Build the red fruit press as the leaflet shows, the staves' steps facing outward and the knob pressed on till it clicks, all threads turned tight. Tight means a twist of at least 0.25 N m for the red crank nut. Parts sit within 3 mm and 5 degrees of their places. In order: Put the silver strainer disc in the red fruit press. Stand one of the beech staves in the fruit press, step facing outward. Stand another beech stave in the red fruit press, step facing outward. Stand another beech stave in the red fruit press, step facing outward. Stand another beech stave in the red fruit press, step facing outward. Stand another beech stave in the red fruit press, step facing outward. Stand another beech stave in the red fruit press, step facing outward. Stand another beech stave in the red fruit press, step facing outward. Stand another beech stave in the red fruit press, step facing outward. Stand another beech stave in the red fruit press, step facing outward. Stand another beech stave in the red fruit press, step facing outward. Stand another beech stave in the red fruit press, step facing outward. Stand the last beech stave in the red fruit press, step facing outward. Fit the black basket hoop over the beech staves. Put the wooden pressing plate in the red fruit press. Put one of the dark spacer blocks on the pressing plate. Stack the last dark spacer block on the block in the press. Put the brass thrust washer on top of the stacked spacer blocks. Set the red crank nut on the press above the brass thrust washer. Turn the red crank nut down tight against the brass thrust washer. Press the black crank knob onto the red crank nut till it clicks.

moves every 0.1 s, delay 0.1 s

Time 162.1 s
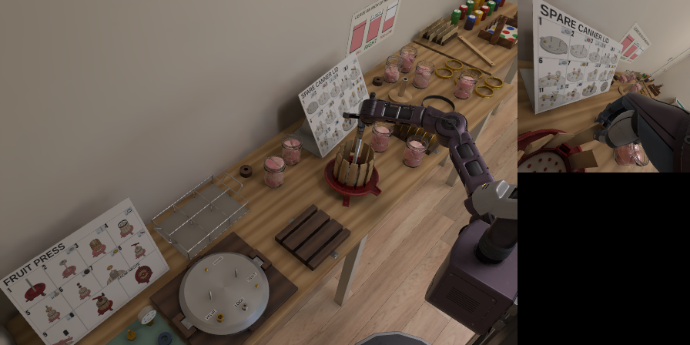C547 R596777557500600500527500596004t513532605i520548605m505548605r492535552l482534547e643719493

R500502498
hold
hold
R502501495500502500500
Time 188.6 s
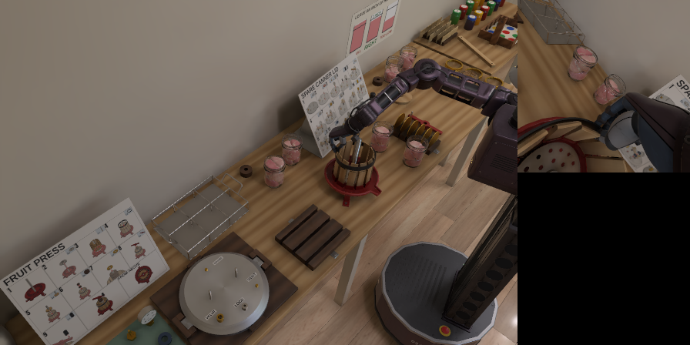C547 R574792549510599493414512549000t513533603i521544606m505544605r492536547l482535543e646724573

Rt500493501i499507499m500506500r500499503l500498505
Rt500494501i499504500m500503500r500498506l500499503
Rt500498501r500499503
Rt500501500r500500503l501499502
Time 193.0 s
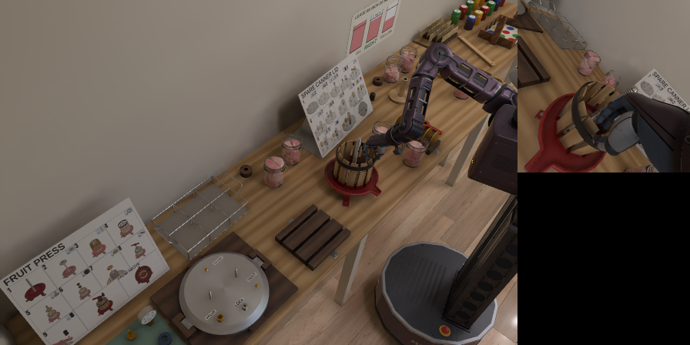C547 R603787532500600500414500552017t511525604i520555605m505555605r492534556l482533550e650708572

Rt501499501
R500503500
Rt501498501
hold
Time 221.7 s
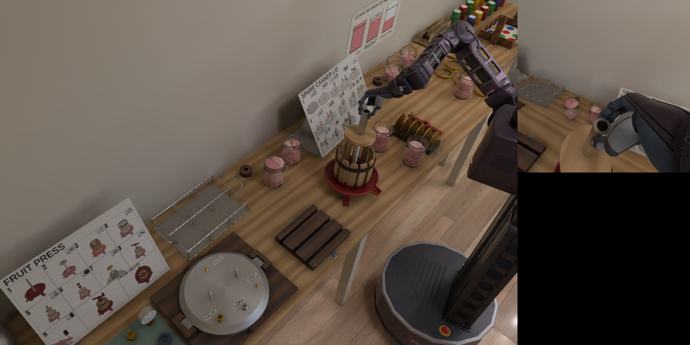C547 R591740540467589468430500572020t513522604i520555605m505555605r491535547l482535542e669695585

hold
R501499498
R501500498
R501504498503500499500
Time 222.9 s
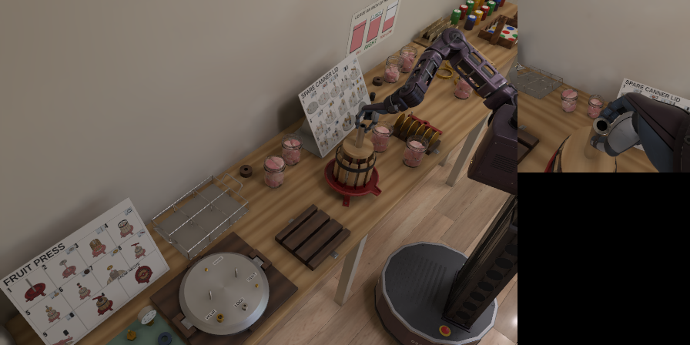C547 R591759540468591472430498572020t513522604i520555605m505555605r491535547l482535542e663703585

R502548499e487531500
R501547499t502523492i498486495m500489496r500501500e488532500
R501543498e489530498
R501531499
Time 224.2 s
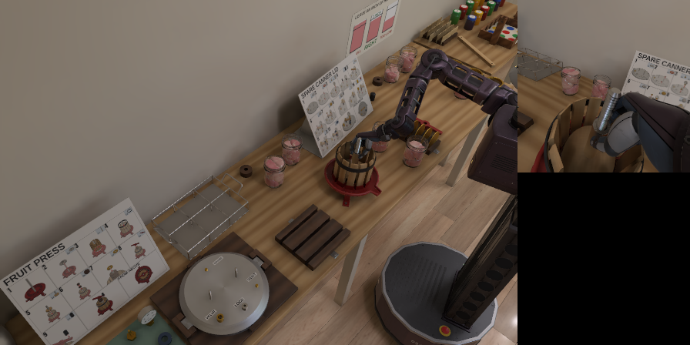C547 R591789540468591472430498572020t513522604i520555605m505555605r492536547l482535542e656722586

Rt499496500i500504500m500504500
Rt500490500i499511500m500511500r500500501l500499502
Rt500478499i499523499m500522500r500497503l500499503
Rt500482500i500519500r500498505l501498505
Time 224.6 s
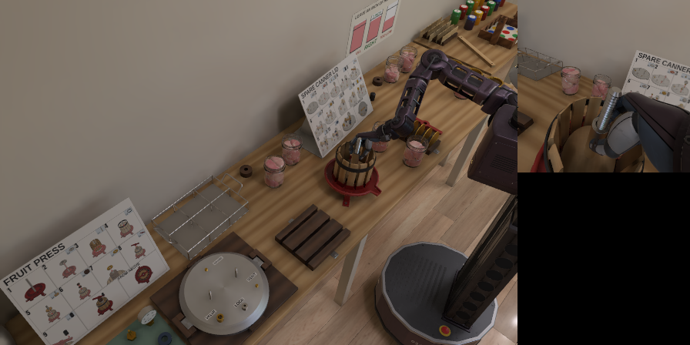C547 R591789540468591472430498572032t512517605i520561605m505561605r492536547l482535543e656723586

Rr500499503l500499502
Rr500500502l500500501
Rr500500502l500500501
hold
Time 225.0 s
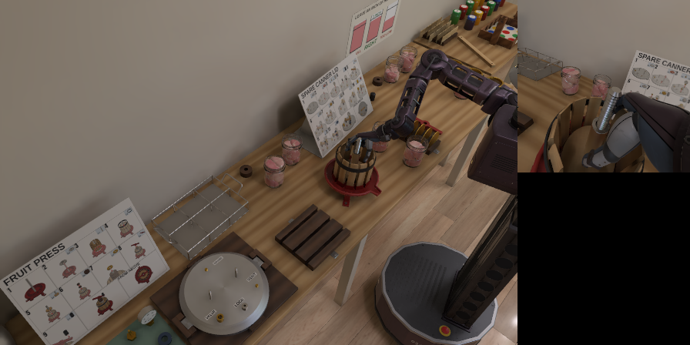C547 R591789540468591472430498572069t512499605i520580605m505580605r492534553l482534547e656723586

Rr500500502l500500501
Rr500500502l500500501
R500499498l500500501
R500483498l500500501
R500459499r500500501e508470500
R501442500l501499502e513458499
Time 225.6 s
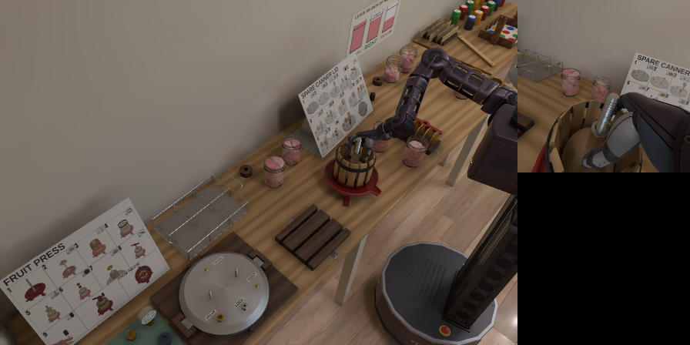C547 R591785539468591472431498572069t512499604i520580605m505580605r492534555l481533549e656721586

R502435500l501499501
R506441509
R512451523501499499500
R520470539e542485525
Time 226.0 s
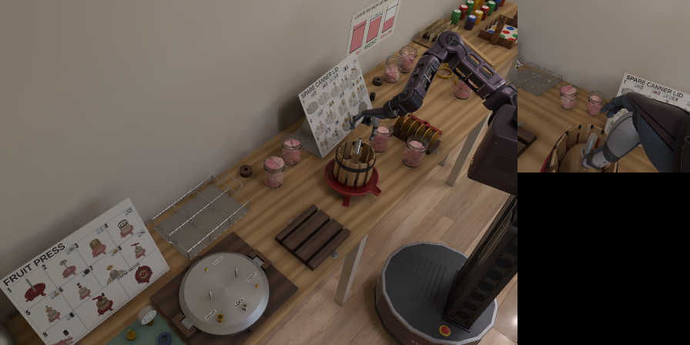C547 R592761542468591472430498572069t512499605i520580605m505580605r492533556l482533550e663705587

R525491549500498499500e547499531
R527505555500498499500e550511533
R527511556501498499500e552516531
R527511555501499499500
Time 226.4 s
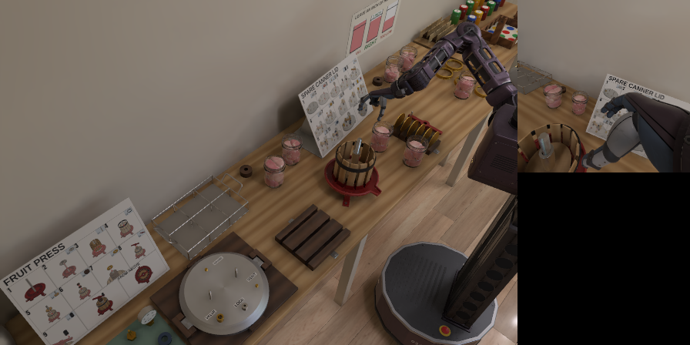C547 R603757563470591472429498570069t512499605i520580605m505580605r492533556l482533550e682704599

R527511554501499498500
R528511555501499498500
R527511555501498499500e549518511
R527510555501498499500e546517507
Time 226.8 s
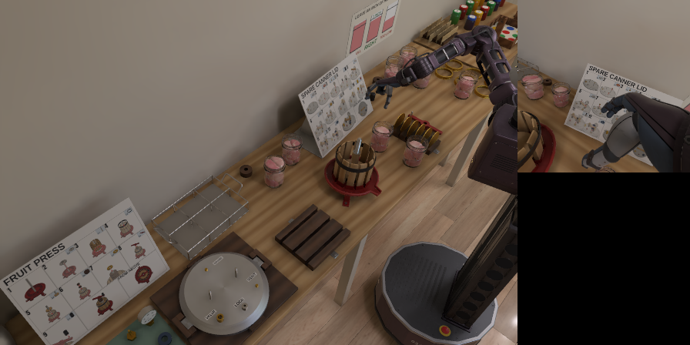C547 R613761583472592472428499569069t512499605i520580605m505580605r492533556l482533550e703712608

R527510555e542518504
R527510555501499499500e536516501
R527511555502498499500
R528510554502498499500
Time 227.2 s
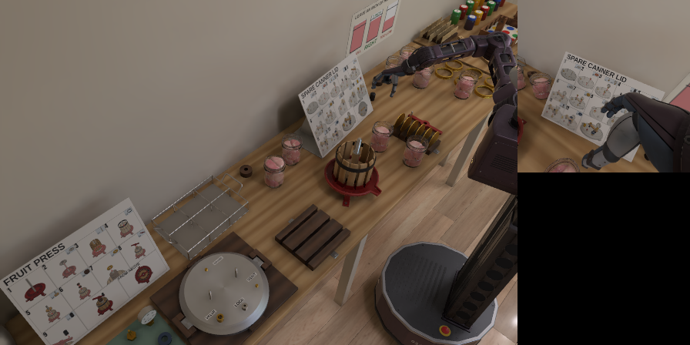C547 R626767609474592472426499567069t512499605i520580605m505580605r492533556l482533550e721719609

R530510553501498498500
R536510549
R544510541502499499500
R552510531502498499500
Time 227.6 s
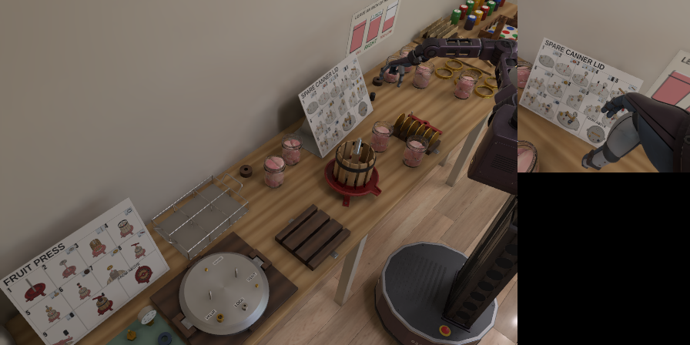C547 R639771630476593472424500565069t512499605i520580605m505580605r492533556l482533550e731726608

R557509521
R560508515501499499500
R560508512501499499500
R545506507
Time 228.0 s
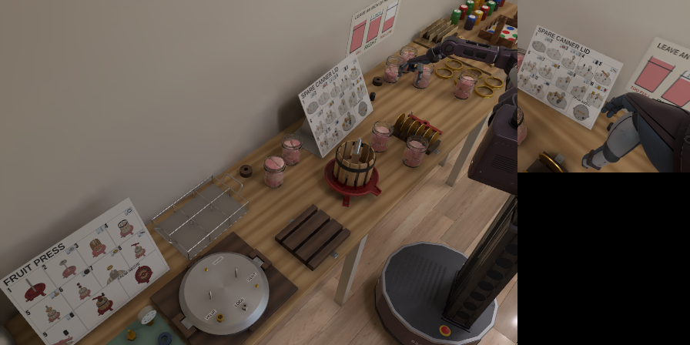C547 R660774639477593473423499564069t512499605i520580605m505580605r492533556l482533550e747735603

R522503502500499499500
hold
hold
hold
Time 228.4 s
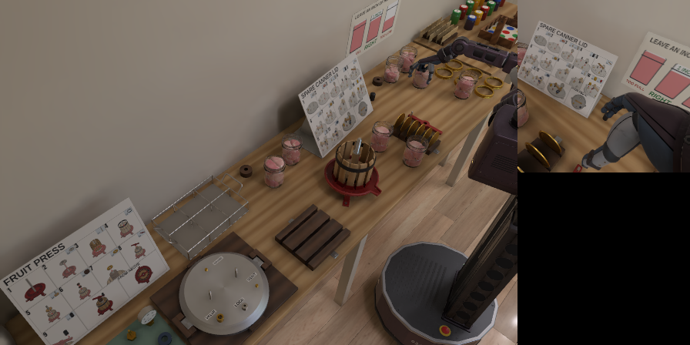C547 R673776641478594473422500563069t512499605i520580605m505580605r492533556l482533550e754739599

hold
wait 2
R498499500
hold
hold
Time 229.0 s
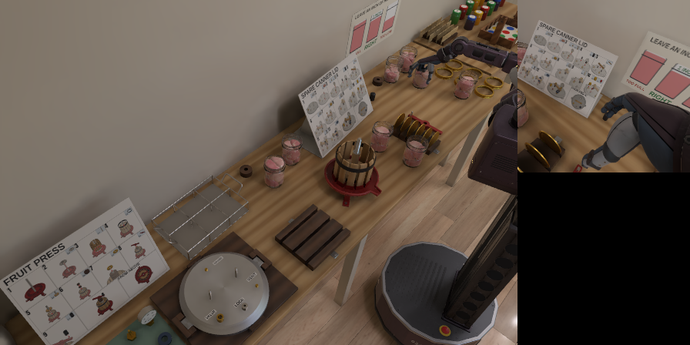C547 R672776641478594473422500563069t512499605i520580605m505580605r492533556l482533550e754739599

hold
B500502501
B499510504
B498524509
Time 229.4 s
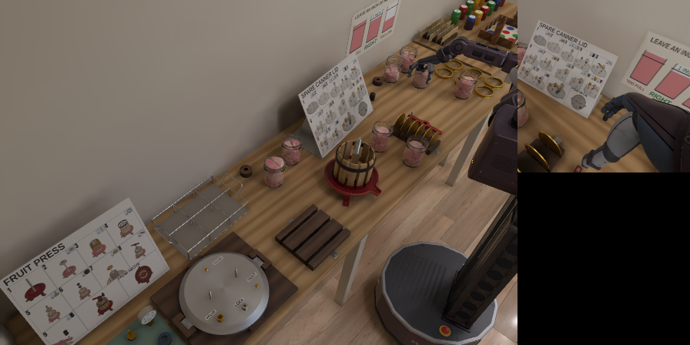C547 R672776641478594473422500563069t512499605i520580605m505580605r492533556l482533550e754739599

B496540515
B494552519
B493556521
B494556521
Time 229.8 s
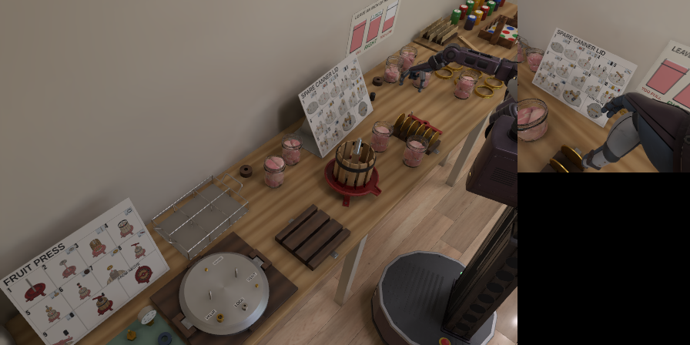C547 R657776623479594472420500559069t512499605i520580605m505580605r492533556l482533550e743739588

B495550519
R501502502500500500500 B496538515
B497522509
B501508504
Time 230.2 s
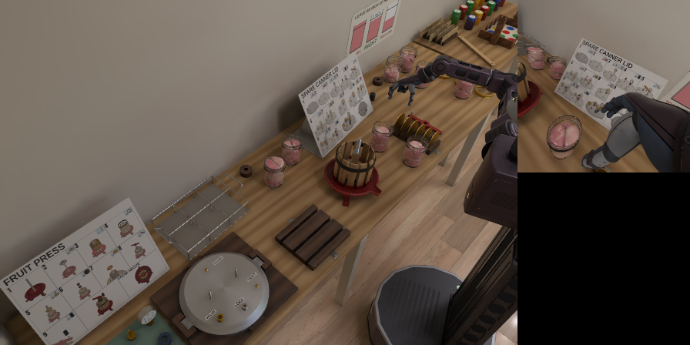C547 R642776602481594472417500555069t512499605i520580605m505580605r492533556l482533550e729739570

B507507504
B514515508
B522527514
B529537519
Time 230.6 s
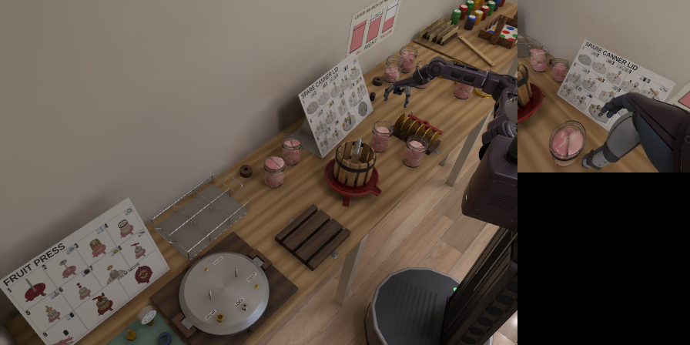C547 R636777601481594471416500554069t512499605i520580605m505580605r492533556l482533550e723739568

R496498496 B535545523
B539549526
B541551528
B541552528
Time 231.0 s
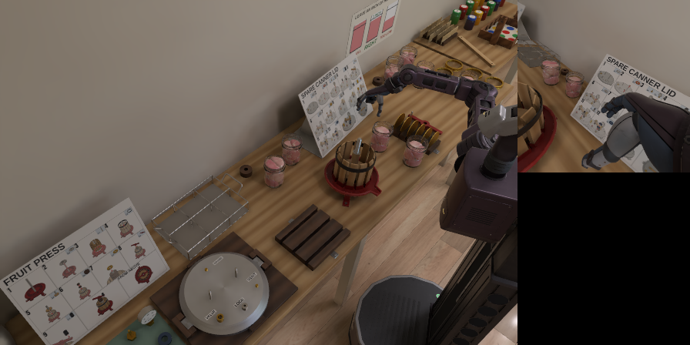C547 R604776584483594470412500548069t512499605i520580605m505580605r492533556l482533550e696739560

B541552527
B538548525
B534543523
B529537520
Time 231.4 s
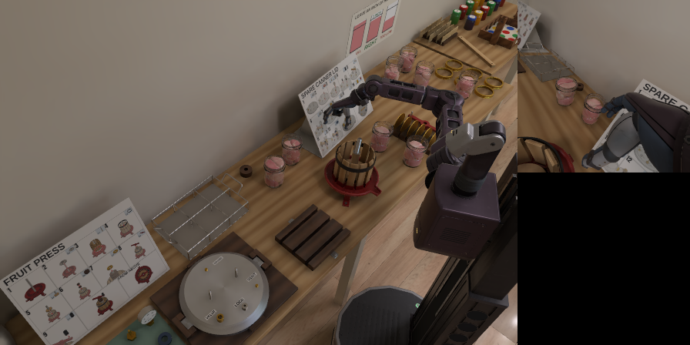C547 R570776565486594469409500541069t512499605i520580605m505580605r492533556l482533550e664739547

B522528515
B515519510
B507509505
B508503503
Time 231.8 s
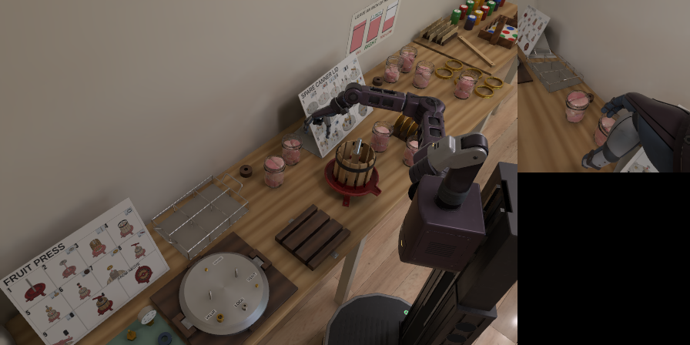C547 R553776554487594468407500537069t512499605i520580605m505580605r492533556l482533550e645739539

B518503506
B533507511
B546511516
B554514518
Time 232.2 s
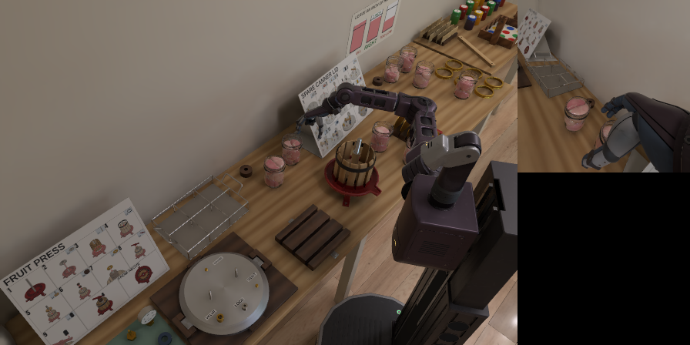C547 R543776553487594468406499535069t512499605i520580605m505580605r492533556l482533550e635739539

B559515520
B559515520
B553513518
B544510515
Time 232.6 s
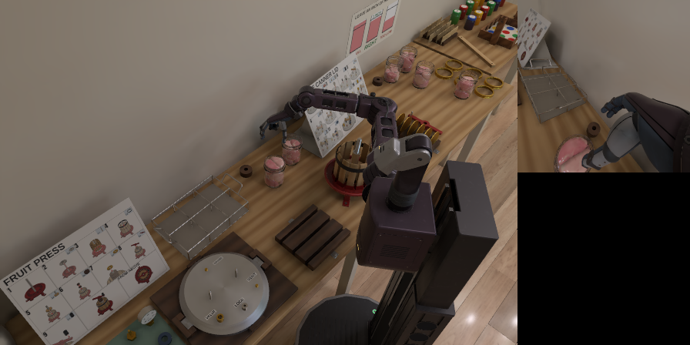C547 R513776548490594467405500530069t512499605i520580605m505580605r492533556l482533550e605739539

B531507511
B517504506
hold
hold
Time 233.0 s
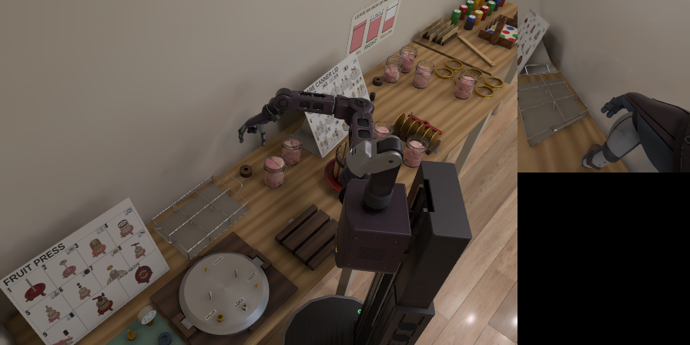C547 R493776544491594467404500527069t512499605i520580605m505580605r492533556l482533550e586739538

hold
hold
hold
hold
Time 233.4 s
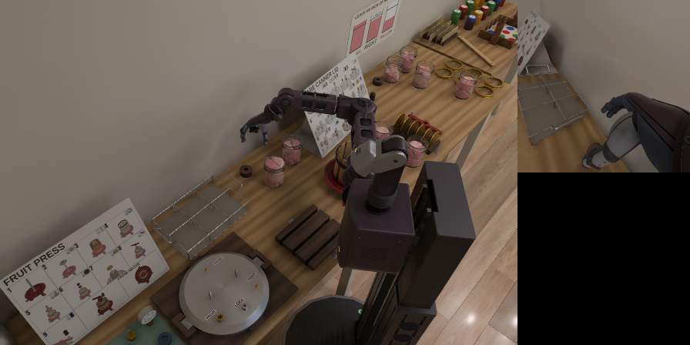C547 R495776544490594467404500527069t512499605i520580605m505580605r492533556l482533550e586739538

hold
R499502501
R492513513
R484526525
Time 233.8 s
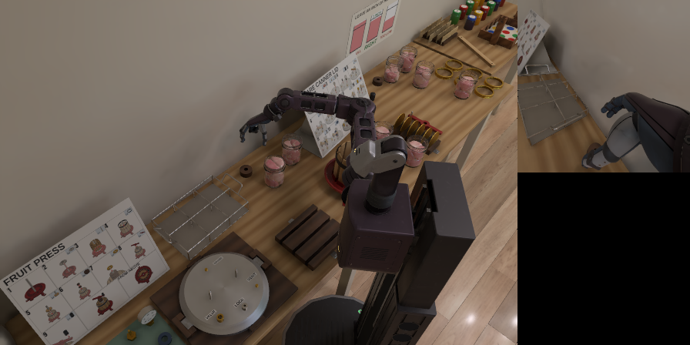C547 R494776544490594467404500527069t512499605i520580605m505580605r492533556l482533550e586739538

R481536530
R483541526
R490546516
R497550505
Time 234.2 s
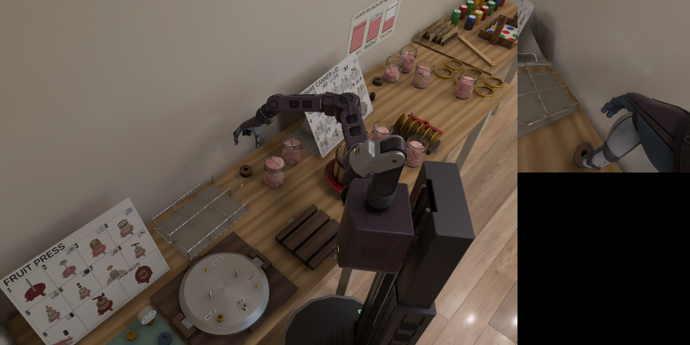C547 R487792556491594466404500527069t512499605i520580605m505580605r492533556l482533550e574735539

R500552500
R501549499
R501533499e490518497
hold
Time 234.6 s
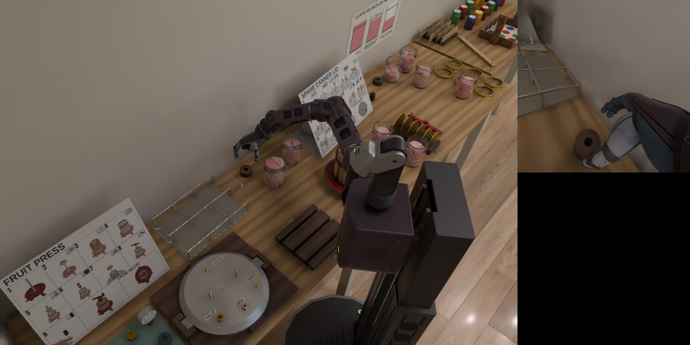C547 R487812556491594467404500527069t512499605i520580605m505580605r492533556l482533550e565738538

R501500499
hold
hold
hold
R499512496500501500500
